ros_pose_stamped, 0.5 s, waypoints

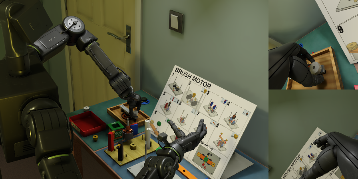R 505 -221 249, 42 89 16, 90 -43 1, 81, tips 13 -10 103, 18 89 104, 3 90 105, -11 90 102, -24 88 86. L 536 205 55, -2 0 -100, -86 -52 1, 21, tips 13 -16 105, 12 -63 105, 6 -37 58, -9 -34 51, -18 -33 46. Base. Camera -99 -1059 884, 40 80 -45, 90 -45 0
right_pose: {position: {x: 0.5051, y: -0.2212, z: 0.2494}, orientation: {x: -0.545, y: -0.347, z: -0.647, w: 0.405}}
right_gripper: {position: 0.0806}
right_thumb: {thumb_x: 0.0125, thumb_y: -0.0103, thumb_z: 0.1033}
right_index: {index_x: 0.0178, index_y: 0.0890, index_z: 0.1043}
right_middle: {middle_x: 0.0033, middle_y: 0.0896, middle_z: 0.1053}
right_ring: {ring_x: -0.0106, ring_y: 0.0899, ring_z: 0.1022}
right_little: {little_x: -0.0236, little_y: 0.0879, little_z: 0.0858}
left_pose: {position: {x: 0.5363, y: 0.2053, z: 0.0545}, orientation: {x: 0.870, y: -0.492, z: -0.008, w: 0.003}}
left_gripper: {position: 0.0211}
left_thumb: {thumb_x: 0.0134, thumb_y: -0.0161, thumb_z: 0.1045}
left_index: {index_x: 0.0122, index_y: -0.0627, index_z: 0.1054}
left_middle: {middle_x: 0.0057, middle_y: -0.0369, middle_z: 0.0580}
left_ring: {ring_x: -0.0086, ring_y: -0.0342, ring_z: 0.0513}
left_little: {little_x: -0.0181, little_y: -0.0334, little_z: 0.0461}
base: {forward: 0.0000, left: 0.0000, turn_left: 0.000}

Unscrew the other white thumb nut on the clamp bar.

right_pose: {position: {x: 0.5053, y: -0.2203, z: 0.2496}, orientation: {x: -0.546, y: -0.348, z: -0.646, w: 0.404}}
left_pose: {position: {x: 0.5362, y: 0.2076, z: 0.0553}, orientation: {x: 0.469, y: -0.883, z: -0.005, w: 0.003}}
left_gripper: {position: 0.0216}
left_thumb: {thumb_x: 0.0128, thumb_y: -0.0152, thumb_z: 0.1045}
left_index: {index_x: 0.0122, index_y: -0.0629, index_z: 0.1054}
left_middle: {middle_x: 0.0052, middle_y: -0.0367, middle_z: 0.0622}
left_ring: {ring_x: -0.0087, ring_y: -0.0343, ring_z: 0.0551}
left_little: {little_x: -0.0180, little_y: -0.0333, little_z: 0.0483}
base: {forward: -0.0001, left: 0.0001, turn_left: 0.000}
